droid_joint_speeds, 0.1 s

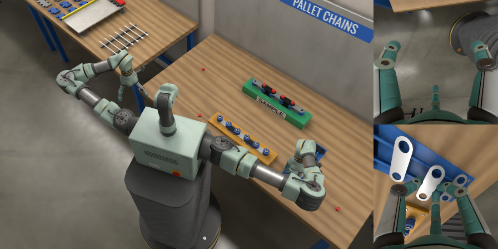R joints 71 109 -93 119 -119 81 13, 217 -552 865, 0 -1 -100, -91 40 0, 22, tips 0 -37 152, 9 5 147, -9 5 147. L joints 105 78 -93 131 -120 120 -76, 331 360 1009, 0 0 -100, 0 -100 0, 142, tips 0 82 147, 71 -41 147, -71 -41 147. Torso joints 357. Base. Camera -574 -346 2294, 51 23 -83, 35 -94 -4

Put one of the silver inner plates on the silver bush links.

[-0.01, -0.27, 0.40, 0.51, -0.20, 0.50, 0.59, 0.95, 0.000, 0.000, 0.000, 0.000, 0.000, 0.000, 0.000, 0.000, 0.000, 0.00, -0.01, 0.00, -0.01, 0.00, 0.00, 0.00, 0.00, 0.000, 0.000, 0.000, 0.000, 0.000, 0.000, 0.000, 0.000, 0.000, 0.000, 0.000, 0.000, 0.00]
